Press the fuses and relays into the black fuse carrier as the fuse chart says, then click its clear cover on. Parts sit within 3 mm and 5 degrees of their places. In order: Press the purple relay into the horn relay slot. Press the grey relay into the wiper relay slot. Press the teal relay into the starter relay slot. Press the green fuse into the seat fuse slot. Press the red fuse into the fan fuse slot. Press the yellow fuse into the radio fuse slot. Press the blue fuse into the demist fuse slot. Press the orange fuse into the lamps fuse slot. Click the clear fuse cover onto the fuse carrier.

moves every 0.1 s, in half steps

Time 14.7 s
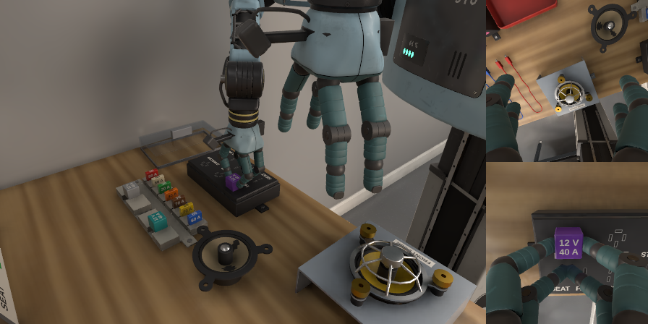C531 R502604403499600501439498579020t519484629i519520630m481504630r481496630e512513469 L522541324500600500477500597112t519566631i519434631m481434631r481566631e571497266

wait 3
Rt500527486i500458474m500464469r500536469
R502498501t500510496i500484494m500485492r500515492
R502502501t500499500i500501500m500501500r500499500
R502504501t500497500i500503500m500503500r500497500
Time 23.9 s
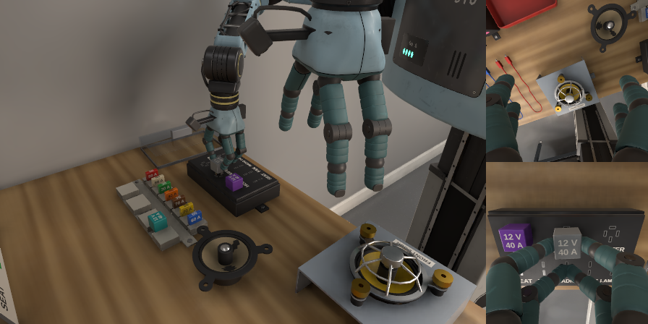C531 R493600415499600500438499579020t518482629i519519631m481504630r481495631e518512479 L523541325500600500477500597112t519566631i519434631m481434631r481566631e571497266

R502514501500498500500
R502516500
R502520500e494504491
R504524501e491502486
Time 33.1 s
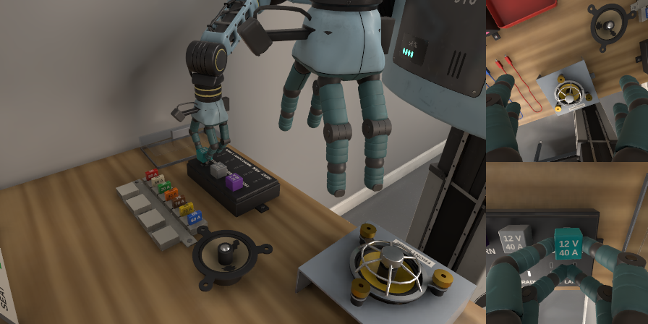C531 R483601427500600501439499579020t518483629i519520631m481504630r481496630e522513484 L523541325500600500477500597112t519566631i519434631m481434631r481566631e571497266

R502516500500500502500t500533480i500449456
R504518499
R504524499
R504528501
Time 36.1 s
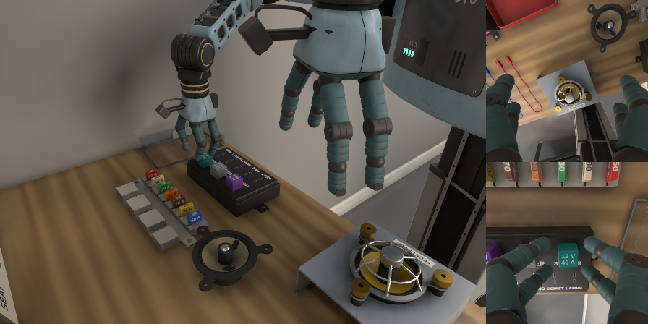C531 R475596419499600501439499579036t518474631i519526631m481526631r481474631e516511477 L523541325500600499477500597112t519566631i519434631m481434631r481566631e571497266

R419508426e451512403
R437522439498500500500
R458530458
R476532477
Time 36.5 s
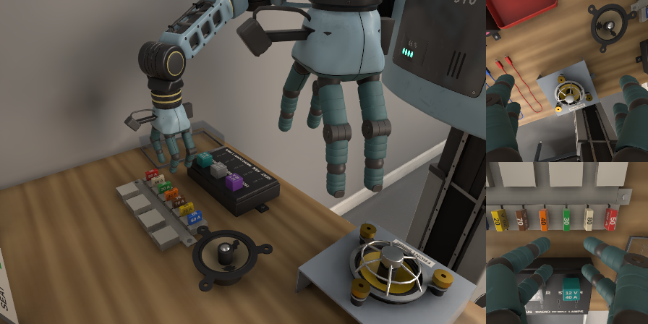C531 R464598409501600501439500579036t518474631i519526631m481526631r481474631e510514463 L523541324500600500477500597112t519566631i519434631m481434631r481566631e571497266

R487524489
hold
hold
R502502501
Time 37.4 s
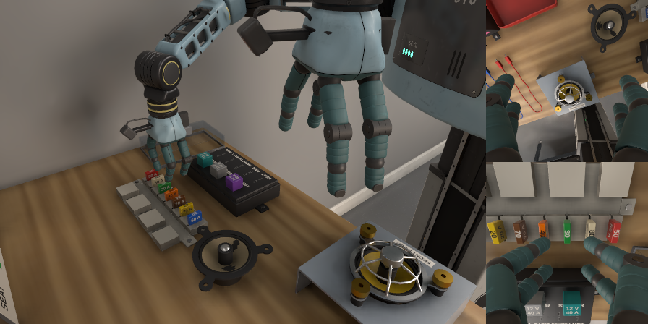C531 R462601408500600500439500579035t518475631i519526631m481526631r481474631e509516461 L523541325500600500477500597112t519566631i519434631m481434631r481566631e571497266

R502508500
R502512501t500503499i500495499m500495499r500505499
R502512501t500515494i500476490m500476490r500524490
R502512501t500506499i500492498m500492498r500508498
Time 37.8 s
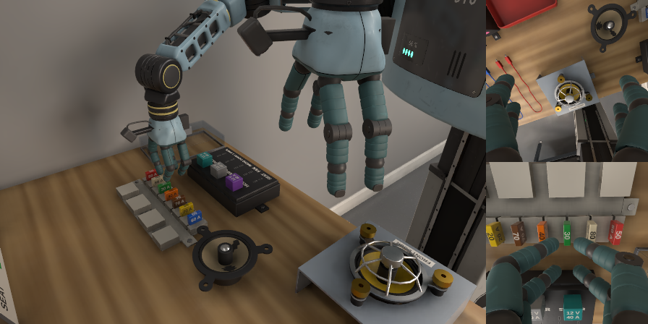C531 R462603408500600500440500580015t518484630i519515629m481515629r481485629e509517461 L523541325500600500477500597112t519566631i519434631m481434631r481566631e571497266

R502512500t500519492i500474487m500474487r500526487
R502512500t500495503i500508504m500508504r500492504
R502510500i500510505
R502510501r500491504
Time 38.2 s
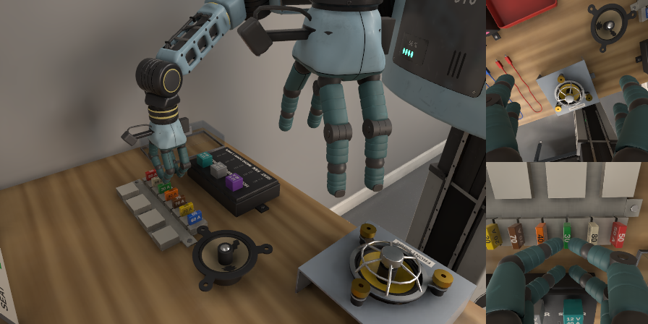C531 R462605408500600499440500580007t518487630i519511629m481511629r481489629e509518460 L523541325500600500477500597112t519566631i519434631m481434631r481566631e571497266

R502510501
R502516501m500502501
R502520500
R502522500
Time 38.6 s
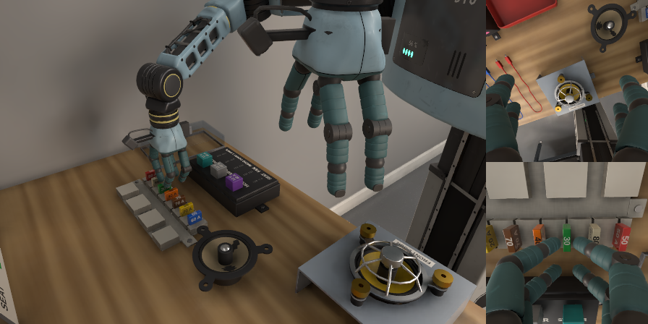C531 R462608408500600500440500580013t518486631i519515631m481515631r481486631e508519460 L523541325500600500477500597112t519566631i519434631m481434631r481566631e571497266

R502522500
R502516501
hold
hold
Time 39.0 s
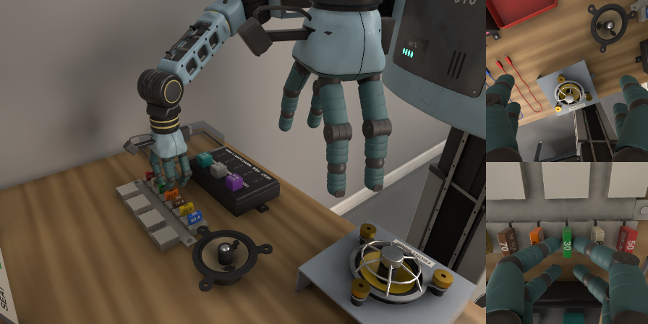C531 R462610408500600499440500580013t518486631i519515631m481515631r481486631e508521459 L523541325500600500477500597112t519566631i519434631m481434631r481566631e571497266

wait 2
Rt500504500i500495500m500496500r500504500
hold
Rt500504500i500495500m500496500r500504500
Rm500496500r500504500
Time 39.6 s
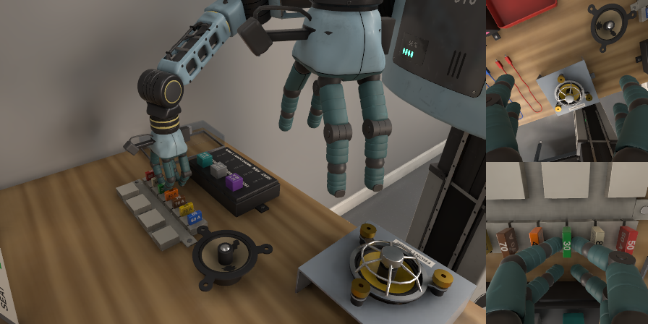C531 R462610408500600499440500580007t518489631i519512631m481511631r481489631e508521459 L523541325500600500477500597112t519566631i519434631m481434631r481566631e571497266

Rt500499500i500500499m500496500r500504500
Rm500496500r500504500
Rm500496500r500504500
Rt500501500i500499500m500499500r500501500
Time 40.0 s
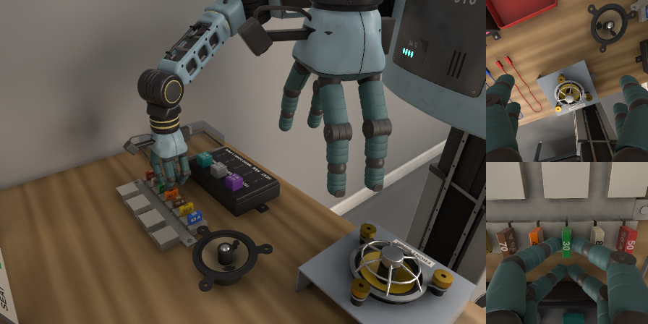C531 R462610408500600499440500580008t518488631i519512631m481508631r481493631e508521459 L523541325500600500477500597112t519566631i519434631m481434631r481566631e571497266

Rt500515493i500478489m500480488r500520488
Rt500528483i500460471m500463470r500537470
Rt500535474i500453455m500456454r500544454
Rt500533475
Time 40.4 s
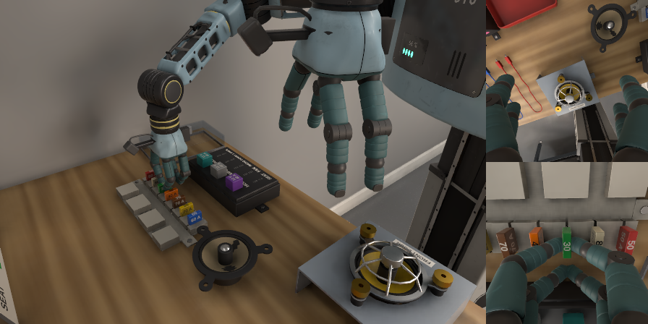C531 R462610408500600499440500580002t518491629i519509630m481505629r481496629e508521459 L523541325500600500477500597112t519566631i519434631m481434631r481566631e571497266

Rt500532476m500458456r500542456
hold
R502492500
R502484500
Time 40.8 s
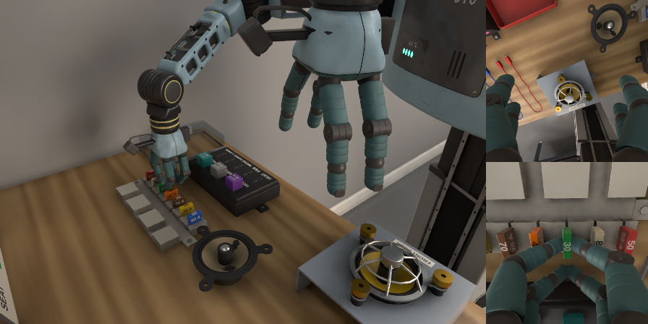C531 R462610408500600500440500580001t518492629i519509630m481505629r481496629e508521459 L523541325500600500477500597112t519566631i519434631m481434631r481566631e571497266

R504466501
R511444502
R529426501e508456527 Le498502500
R554412502
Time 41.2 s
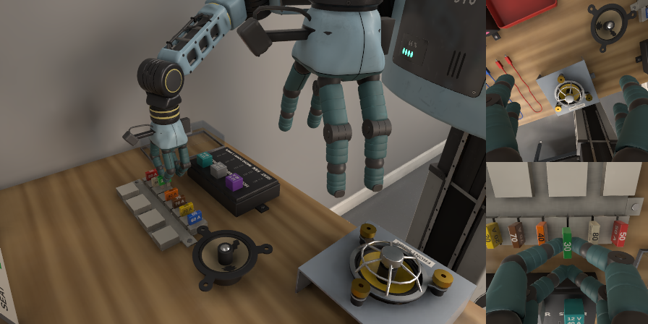C531 R463604408500600499440500580001t518492629i519509630m481505629r481496629e509517462 L523541325500600500477500597112t519566631i519434631m481434631r481566631e571497266

R585418503
R610434503
R628456505
R639476505e528482549
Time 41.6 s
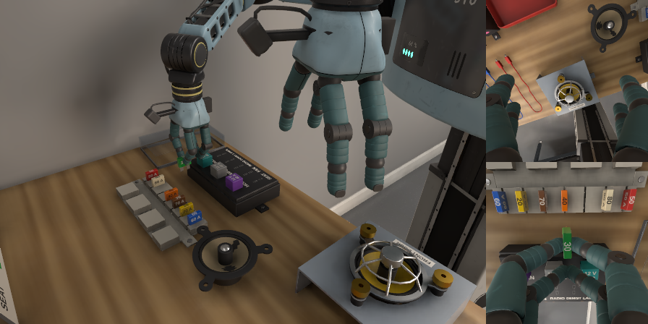C531 R477593408499600499440500580001t518492629i519509630m481505629r481496629e513510471 L523541325500600500477500597112t519566631i519434631m481434631r481566631e571497266

R643490506e526486543
R645496506e525490539
R645502506e522498532
R645506504t500531477i500454454e516502525
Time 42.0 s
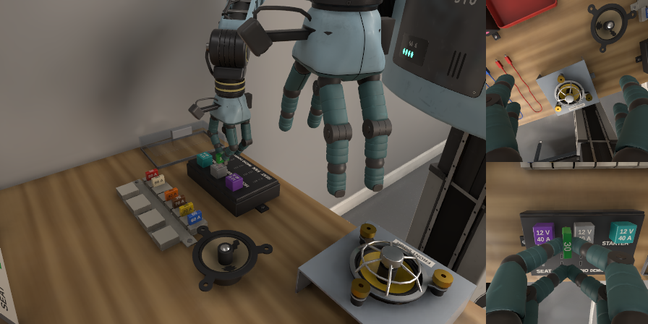C531 R498591409499600500440499580001t518492629i519509630m481505629r481496629e517508478 L523541325500600500477500597112t519566631i519434631m481434631r481566631e571497266

R624520504
R591536504
R556544501
R529542501
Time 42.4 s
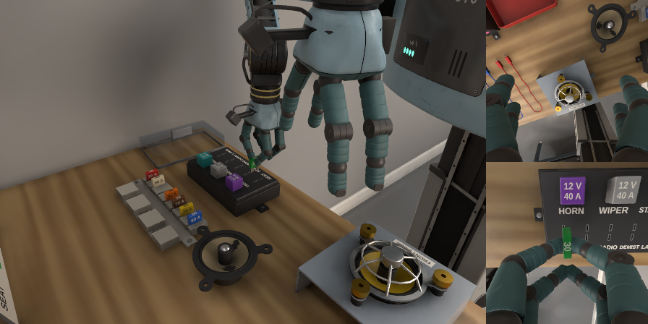C531 R514596409499600500440500580001t518492629i519509630m481505629r481496629e518510479 L523541325500600500477500597112t519566631i519434631m481434631r481566631e571497266

R513532501500498498500e497524495
hold
hold
hold
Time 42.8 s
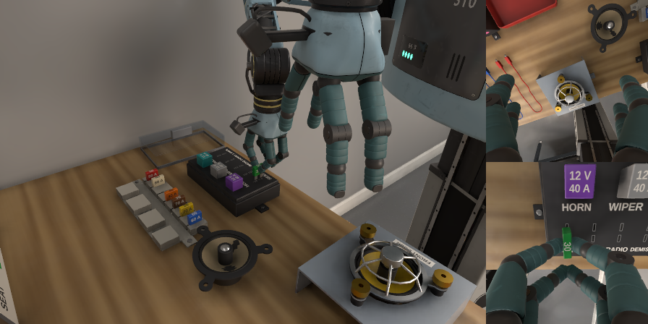C531 R515600409500600500439500579001t518492629i519509630m481505629r481496629e518513479 L523541325500600500477500597112t519566631i519434631m481434631r481566631e571498266

hold
R502500500
hold
R502502500
R500504500502502501500
R500508502502504501500
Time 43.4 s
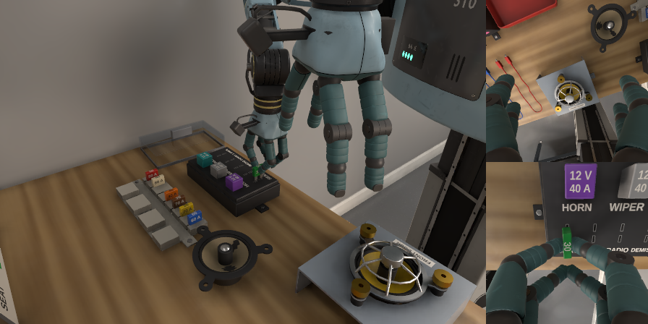C531 R515600409500600500439500579001t518492629i519509630m481505629r481496629e518513479 L523541325500600500477500597112t519566631i519434631m481434631r481566631e571498266

R500510502t501531478i500454453
R502514500
R502518500
R504522499e495522495
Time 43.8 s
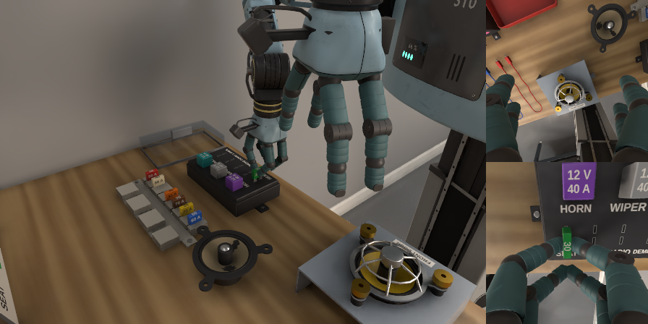C531 R515602409499600501440499580001t519492629i519509630m481505629r481496629e517514478 L523541325500600500477500597112t519566631i519434631m481434631r481566631e571498266

R504526499e500530498
R502528500
R502532501
R502530501t499532476i500455456
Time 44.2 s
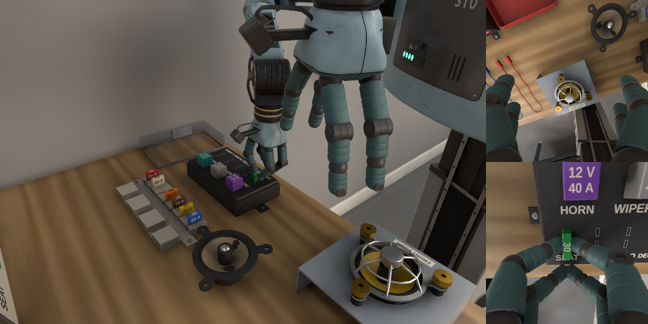C531 R515605409498600500440499580001t519492629i519509630m481505629r481496629e517517478 L523541325500600500477500597112t519566631i519434631m481434631r481566631e571498266

R502524501
R502516501
R502502501
R501494504
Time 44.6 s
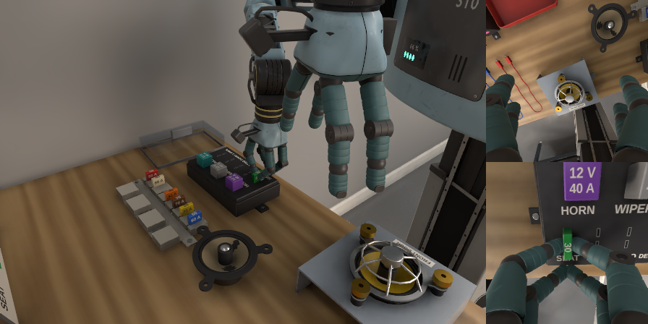C531 R515605409498600500440499580001t518492628i519510630m481505629r481496629e517518478 L523541324500600500477500597112t519566631i519434631m481434631r481566631e570498266

R502494501
R502494501
hold
R502496501
hold
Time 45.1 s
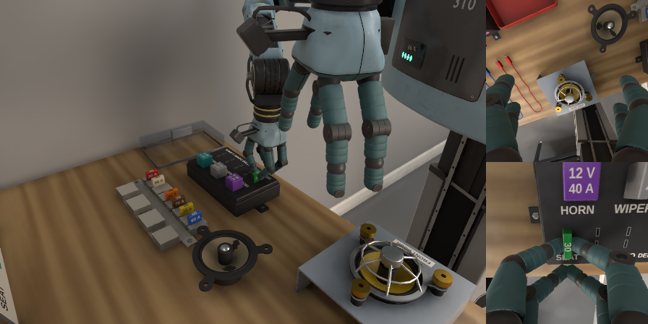C531 R515604409500600501440499580001t518492628i519510630m481505629r481496629e517517478 L523541324500600500477500597112t519566631i519434631m481434631r481566631e571498266

hold
R502498501t500517491i500472483m500474482r500526482
R502500501t500499500i500499500m500499500r500499500
R502504501t500498500i500502500m500502500r500498500
Rt500498500i500502500m500502500r500498500
R502496501
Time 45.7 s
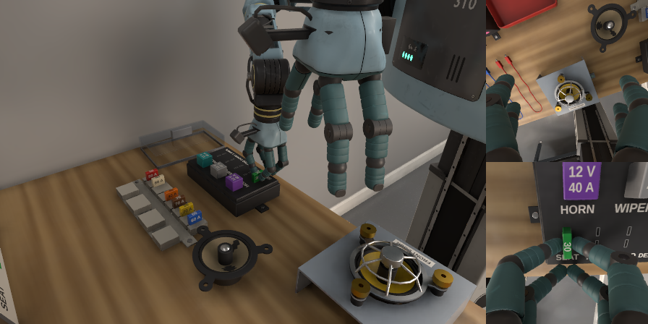C531 R515605409499600501440499580007t518489629i519512630m481507630r481493630e517518478 L523541325500600500477500597112t519566631i519434631m481434631r481566631e571498266

R500482502
R490460502
R475446506t500501499
R441448512
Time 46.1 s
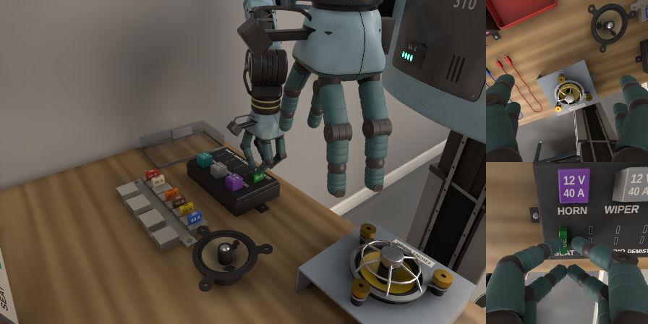C531 R513599410499600501440499580007t518489629i519512630m481508630r481492630e518516480 L523541325500600500477500597112t519566631i519434631m481434631r481566631e571498266

R408462517t500501500m500504500r500496500e505480505
R380478522t500499501i500501500m500505500r500495500e500486500
R366488525t500497502i500502500m500506501r500494501e491488486
R362494526i500502501
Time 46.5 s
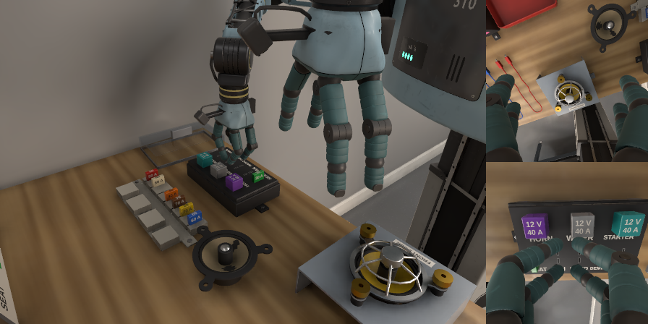C531 R495595413500600501440500580009t518488630i519513630m481512630r481488630e519513481 L523541325500600500477500597112t519566631i519434631m481434631r481566631e571498266

R360496526t500497502m500503501r500497501
R361500528
R360500526500498502500
R361502528
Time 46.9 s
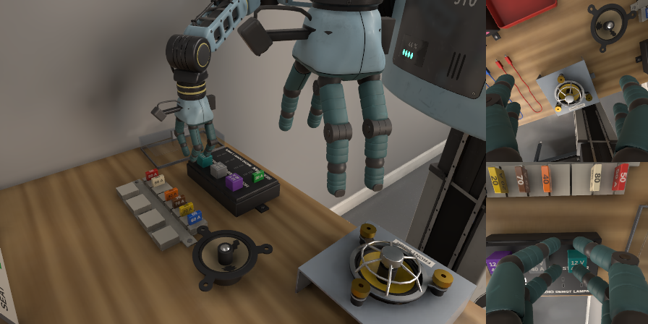C531 R476595416501600501440500580013t518485631i519515631m481514631r481486631e516514476 L523541325500600500477500597112t519566631i519434631m481434631r481566631e571498266

R364508525
R378532524
R402558519e472538433
R435572513e478540441
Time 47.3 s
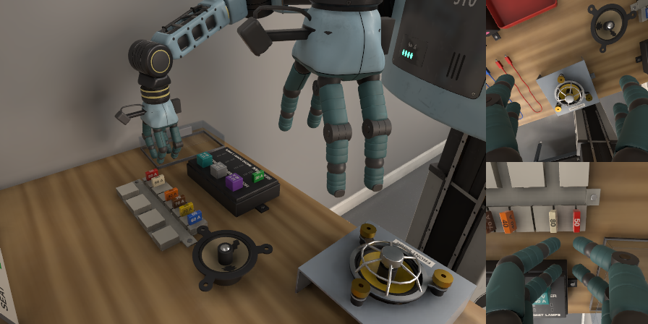C531 R455601420501600500440500580013t518485631i519515631m481514631r481486631e511518467 L523541325500600500477500597112t519566631i519434631m481434631r481566631e571498266

R465572508
R486558503
R499542502
R502524500
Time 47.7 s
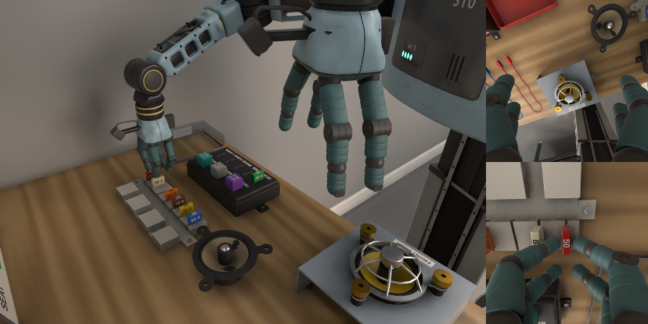C531 R452609421500600500440500580013t518485631i519515631m481514631r481486631e509523462 L523541325500600500477500597112t519566631i519434631m481434631r481566631e571498266

hold
R502504500498500500500
hold
hold
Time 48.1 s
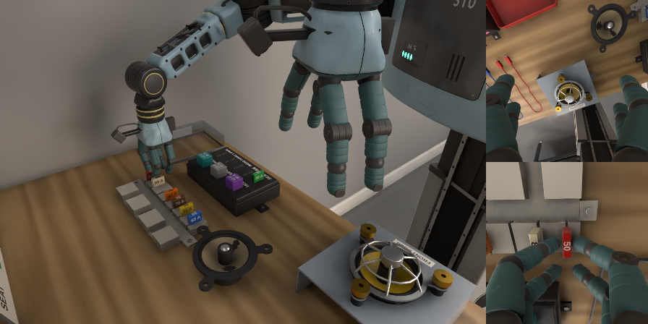C531 R452610421500600500440500580013t518485631i519515631m481514631r481486631e509524461 L523541325500600500477500597112t519566631i519434631m481434631r481566631e571498266

hold
hold
Rt501506500i500495500m500496500r500504500
hold
Rt500506500i500494500m500495500r500505500
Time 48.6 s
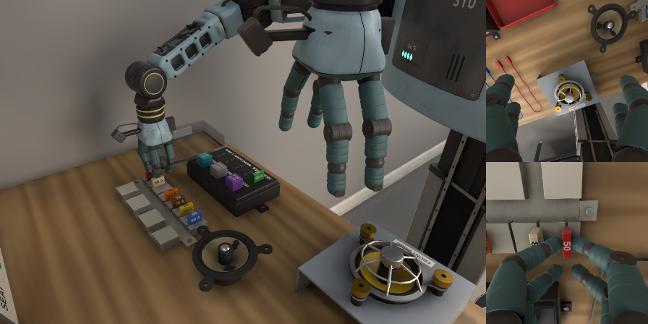C531 R452610421500600500440500580007t519489632i519512631m481512631r481488631e509524462 L523541325500600500477500597112t519566631i519434631m481434631r481566631e571498266

Rt500501499i500499499m500495500r500505500
Rt500500499i500499499m500495500r500504500
Rm500495500r500505500
Rt500502500i500497499m500499500r500501500
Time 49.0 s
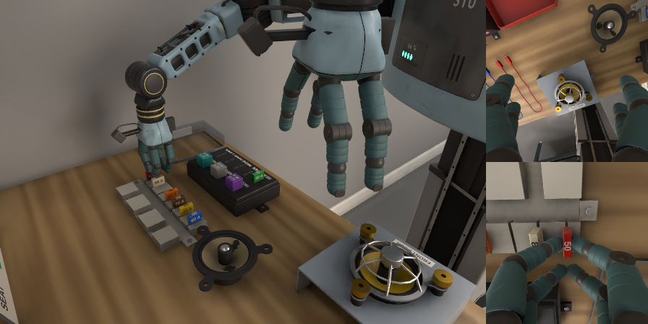C531 R452610421500600500440500580007t519489631i519512631m481507631r481492631e509524462 L523541325500600500477500597112t519566631i519434631m481434631r481566631e571498266

Rt500516493i500476488m500480488r500521488
Rt500529482i500460470m500463469r500537469
Rt500535472i500452453m500456453r500544453
Rt500534473i500453454m500457455r500543455
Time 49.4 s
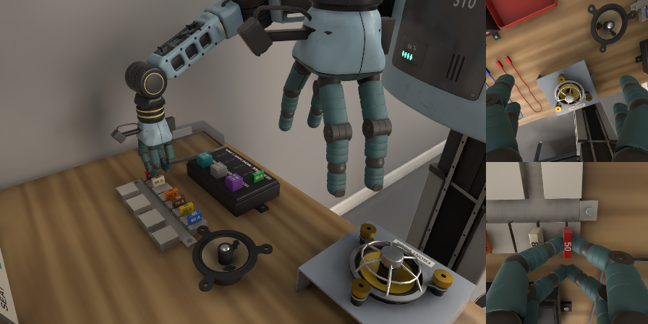C531 R452610421500600500440500580002t519492630i519510631m481505630r481495629e509524462 L523541325500600500477500597112t519566631i519434631m481434631r481566631e571498266

Rt500533475
R502496501r500542456
R502488501
R504474501
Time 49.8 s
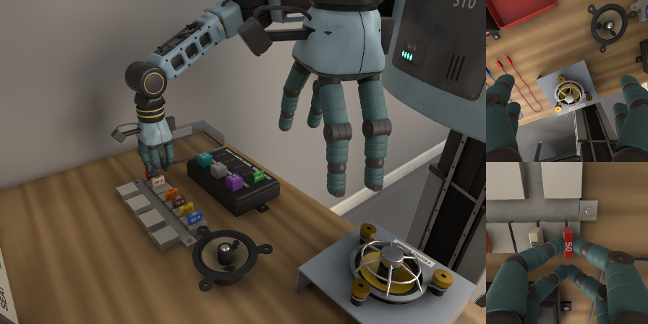C531 R452610421500600500440500580001t519493629i519510631m481504629r481496629e509524462 L523541325500600500477500597112t519566631i519434631m481434631r481566631e571498266

R508452500
R520432497
R547416497
R577410495e526446560 Le498502500
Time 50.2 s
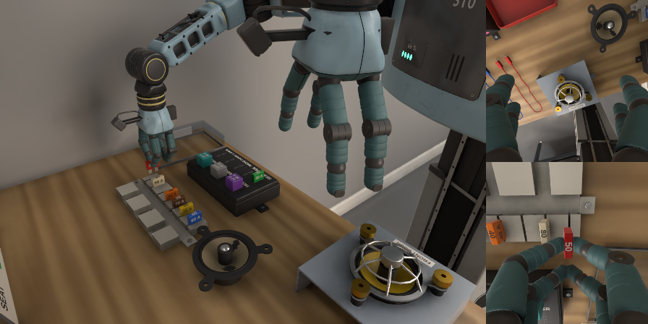C531 R454602421500600500440500580001t519493629i519510631m481504629r481496629e511519466 L523541325500600500477500597112t519566631i519434631m481434631r481566631e571498266

R609426493e535452570
R632448492e538460567
R646472491
R652488490
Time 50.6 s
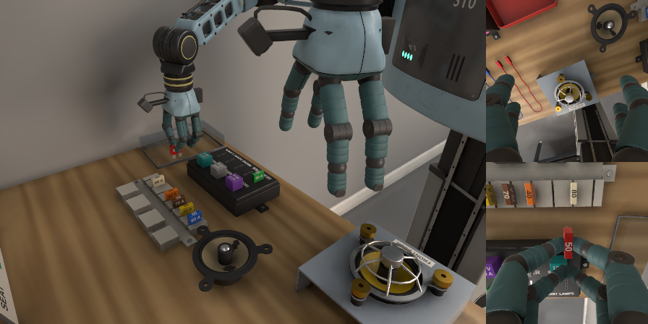C531 R471592419499600500440499580001t519493629i519510631m481504629r481496629e517512477 L523541325500600500477500597112t519566631i519434631m481434631r481566631e571498266

R655494489
R655500489
R654502489
R646510491e522504524
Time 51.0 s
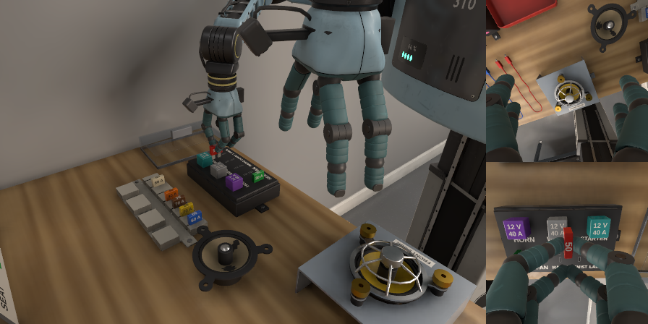C531 R494592418499600500440499580001t519493629i519510631m481504629r481496629e523513485 L523541325500600500477500597112t519566631i519434631m481434631r481566631e571498266

R617526491e512508516
R581540494500498498500
R545546498
R520540499
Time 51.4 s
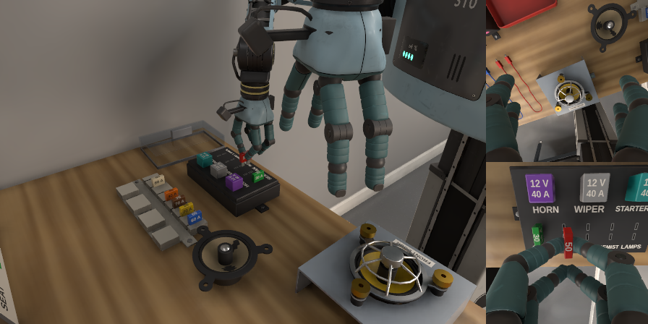C531 R509596417499600500439499579001t519493629i519510631m481504629r481496629e524514487 L523541325500600500477500597112t519566631i519434631m481434631r481566631e571498266

R510526500
R506514501
hold
hold
